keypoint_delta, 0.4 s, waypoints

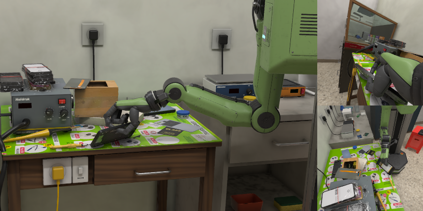R -118 483 1518, -42 87 -26, -89 -33 32, 1, tips 17 35 106, 19 57 107, 6 45 63, -11 43 56. Camera 527, 1 25 97, 100 -3 0

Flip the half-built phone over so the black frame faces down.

R465467516533510502541519501t501508496i501494497m500500500r500500500
